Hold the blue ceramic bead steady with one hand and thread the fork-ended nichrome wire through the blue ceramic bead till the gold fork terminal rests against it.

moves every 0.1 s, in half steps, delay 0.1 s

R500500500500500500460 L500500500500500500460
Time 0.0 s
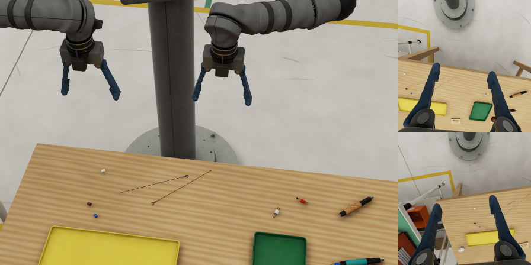C550 R429770510500600500599500486124e353719542 L516772504500600500599500486124e589721542

R501502496500506500460 L498502498500506500460
R500504488500514500460 L495504493500514500460
R502508473500534500500 L489508484500532500500
R501512455500556500460 L482514475500554500460
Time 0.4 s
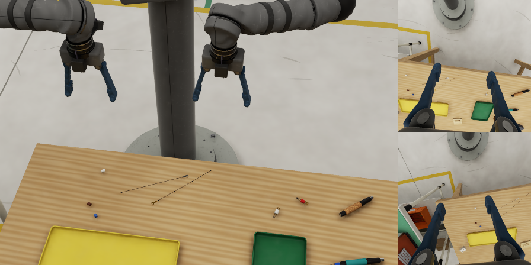C550 R429771508500600500598500482092e353719541 L515772504500600500598500482111e589722542

R502518437500578500460 L474520464500576500460e459550482
R504524422500594500460 L469526456500592500460e446562482
R504528412500606500470 L465528449498602500460e438570482
R503530408498610500500 L463532447498606500460e433570485
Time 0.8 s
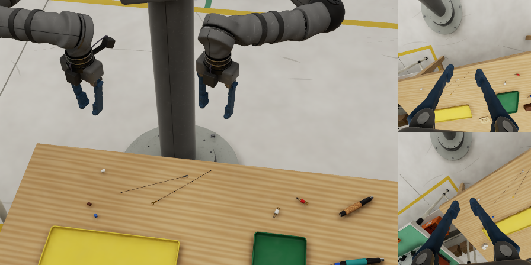C550 R430774498500600501580500441021e357722538 L511775498500600500581500442044e582728539

R503532406498612500500 L463534447498608500460e427568488
R503534404498612500500 L461536446498608500500e429554487
R504536402498614500500 L461538446498608500500e427548490
R504538400498614500500e553526465 L460538444498608500500e429536489
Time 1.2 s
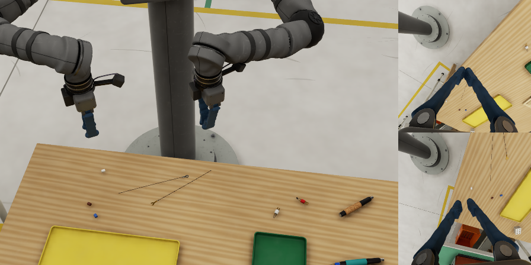C550 R431779482500600501528501404014e364728532 L505781489500600501531501405000e571739537

R505542396498614500500e559520464 L460542442498608500500e422540492
R503546392496614503500e563510461 L458546440496608501500
R504554390496610503500e571508460 L456552438496608501500
R504560388496604501500e579510461 L455562436496606501500
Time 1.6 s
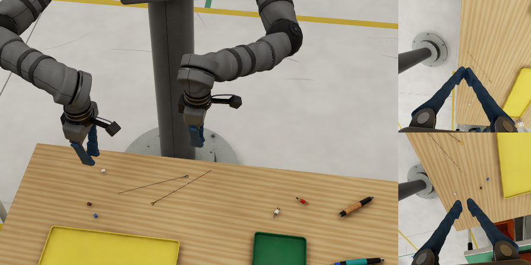C550 R431787465500600502462502407014e374732526 L498788479499600501469501405000e557745535

R505568394496588501500e583512462 L455572436496596499500
R503572404496568501500e584516468 L458584440496580499500
R503566429496544501500 L465586449496558499500
R501552453496524501500 L476580461496536501500
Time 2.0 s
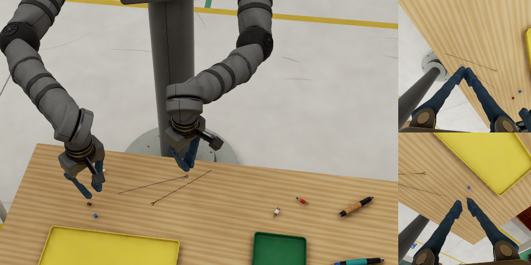C550 R432798448500600502423501436014e389733520 L491800469500600502425501434000e538752536

R502532473496510501500 L486560474494520501500
R500516488 L492538485
L497520492
L497508496
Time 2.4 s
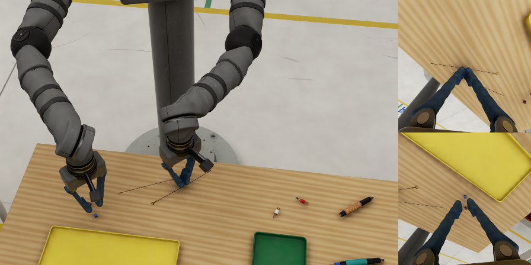C550 R433803443500600501418500442014e396735518 L489810465500600501417500444000e531751536

hold
L500500498
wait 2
L502502500
L502512498
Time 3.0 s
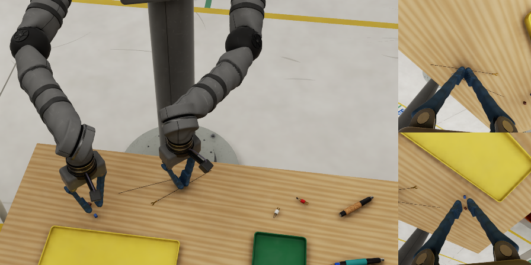C550 R432803443500600500418500442014e395736518 L489811464500600500417500444000e531752536

L504520497
L504520497
L502514498
L500508498
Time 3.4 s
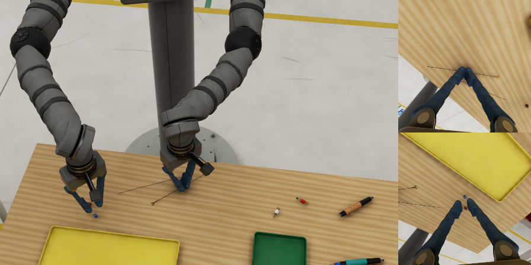C550 R432803443500600500418500442014e395736518 L489814464500600500417500444000e531752536

L502508500500498500500
L509506505502494500500
L520504511502490500500
L536504523502482500500
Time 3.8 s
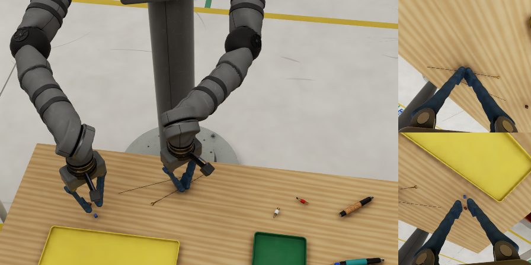C550 R432803443500600500418500442014e395736518 L489814464500600500418500443000e531752536

L552504534500476500500
L560504543500474500500
L560506545500476500500
L547506539502482500500
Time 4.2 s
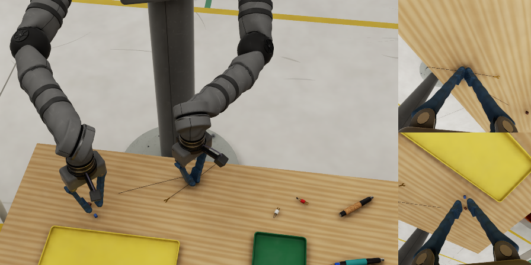C550 R432803443500600500418500442014e395736518 L497814469499600499426499433000e540759539

L533506529502488500500
L519506517504492497500
hold
hold
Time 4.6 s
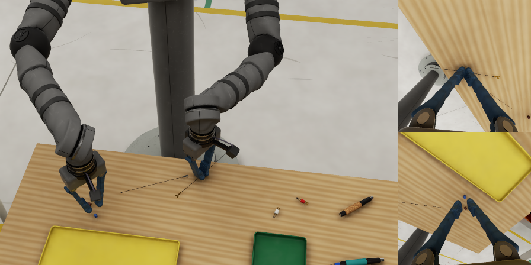C550 R432803443500600500418500442014e395736518 L502814474500600499431499428000e547764543

L503506504502500500500
hold
hold
hold
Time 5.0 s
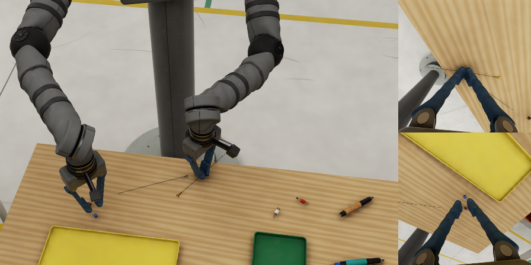C550 R432803443500600500418500442014e395736518 L502814474500600500431500427000e547764543

hold
L500500500
L500498500
L495492495
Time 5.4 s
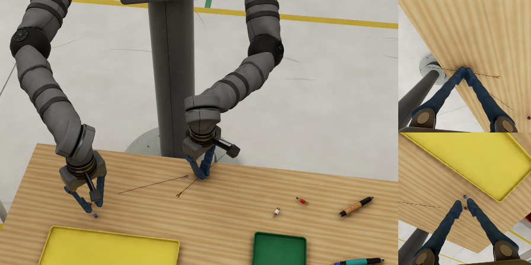C550 R432803443500600500418500442014e395736518 L502814474500600500431500427000e548764542

L486484486
L473482472
R500500500 L461484462
L458496456
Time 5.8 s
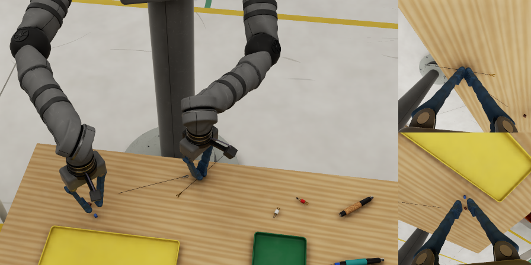C550 R432803443500600500418500442014e395736518 L500811471500600501431500427000e545762541

L459506458
L471514468
L480514479
L490510489
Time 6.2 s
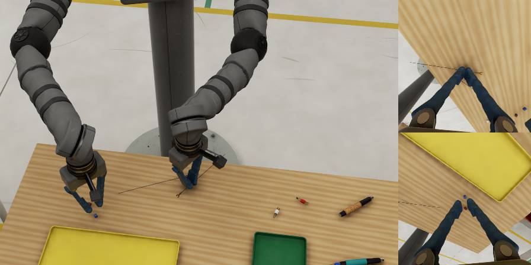C550 R432803443500600500418500442014e395736518 L493812465500600501431501427000e535754537

L495504495498502500500
hold
hold
hold
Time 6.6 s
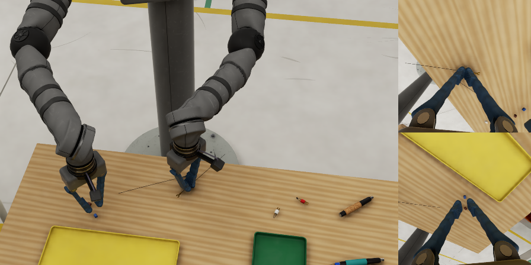C550 R433803443500600500418500442014e395736518 L493813464500600500431500428000e533753536

L500502500
L498504498
L498504498498498500500
L497504496
L500506500
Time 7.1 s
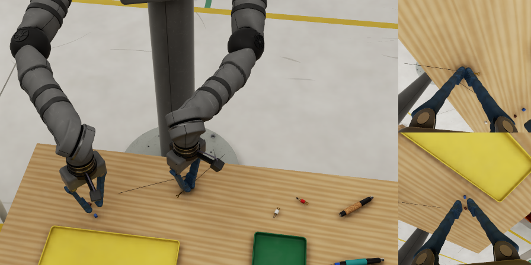C550 R432803443500600500418500442014e395736518 L492814463500600500431500428000e533753536

L507506505500498500500
L514504514500496500500
L529504528500490500500
L544504544502486500500
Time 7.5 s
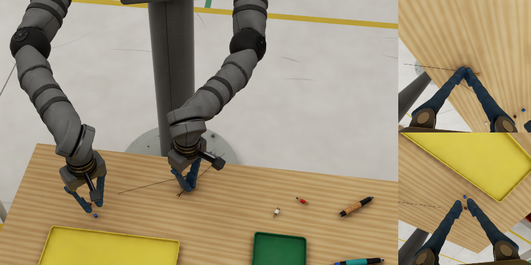C550 R432803443500600500418500442014e395736518 L493814464500600499432499427000e534754537

L552506556502484500500
L555504564502482500500
L550504569502482500500
L545506568502484500500
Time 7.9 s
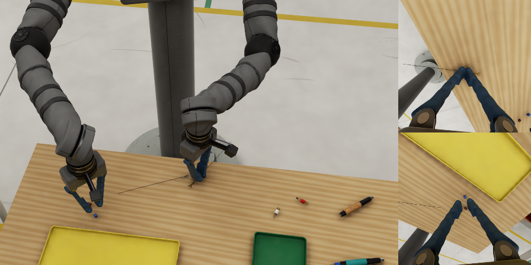C550 R432803443500600500418500442014e395736518 L501814473500600499439499421000e545763542

L534506557502488500500
L523506543504492499500
hold
L506504511
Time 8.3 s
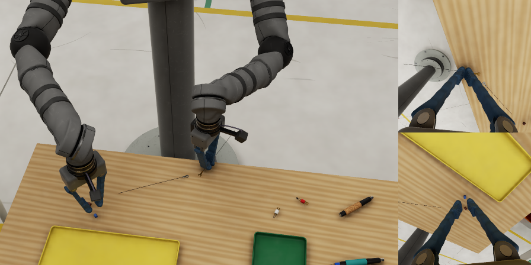C550 R432803443500600500418500442014e395736518 L506814482500600498445499417000e555769547

L503504506
hold
hold
hold
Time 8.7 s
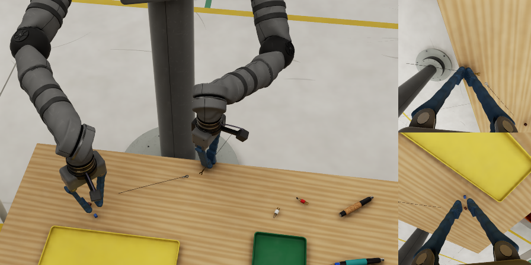C550 R432803443500600500418500442014e395736518 L507814483500600500445500416000e556769547

hold
R500502498 L500502500500500500514
R500504498 L500500502
R500508498 L502496502500508502500
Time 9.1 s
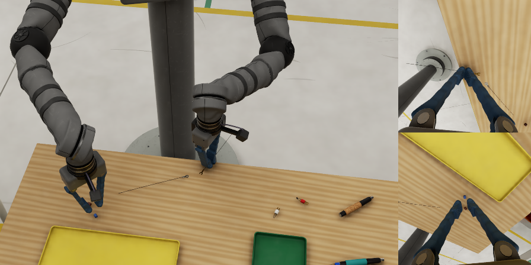C550 R432804443500600500418500442014e395736518 L507814483500600500445500416000e556769547

R500514498 L503490504503518504500
R500516498 L503486508507536505500
R500516498 L504484512509552507500
L507486515512570510500e516478487
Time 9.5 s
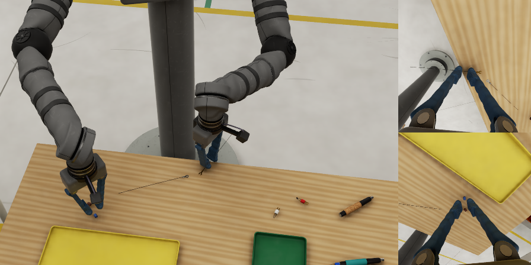C550 R432806443500600500418500442014e396736518 L507812484498600502435500424014e557769547

L509488517516582512500e518472485
L511492516518588509500e517460477
L511494518520592509500e510454474
L513496518519592505500e509444468
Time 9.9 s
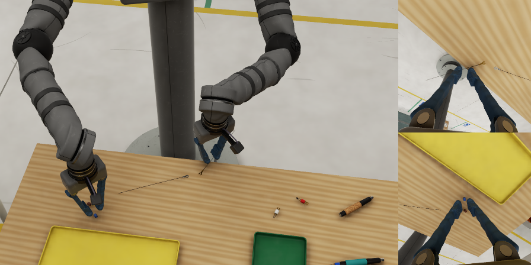C550 R432807443500600500418500442014e396737518 L509810487496599512408501461014e560765545

L515498520521592503500e501444467
L515498520520590501500e493442467
L513500518522588498500e485446470
L513502516518580497500e482454475
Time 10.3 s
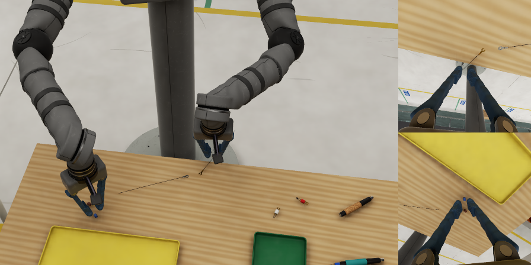C550 R432807443500600500418500442014e396737518 L511810490504597524401501514014e560756540

L512504512515568495500e482460479
L509502509510550496500e488470486
L505502505508534497500e490478489
hold
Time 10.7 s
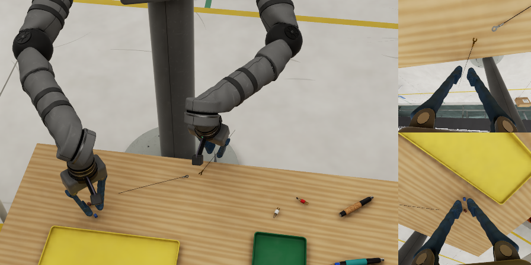C550 R432806443500600500418500442014e396737518 L513811492517594528413500550014e558749536

hold
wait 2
R500508498 L500504500500502500500
R500516498 L500508500500504500500
R499528496500498500500 L500514500500506500500
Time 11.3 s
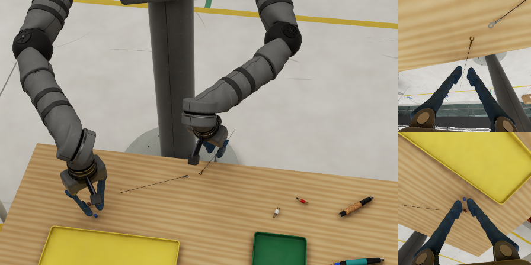C550 R432807443500600500418500442014e396737518 L513811492519594529416500554014e557747535

R499534496 L500518498500506500500
R500534498 L500520500500506500500
R500528500 L500518500
R498518500 L500514500
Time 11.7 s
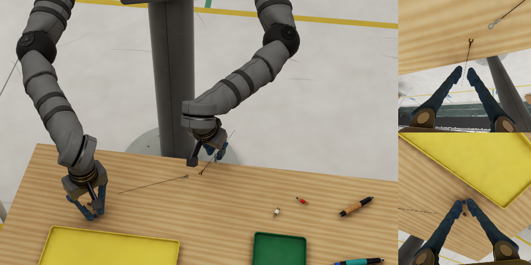C550 R432812442500600500419500441014e398739518 L513813492520594528418500557014e556749536

R500512498 L500510498
hold
L500504500
hold
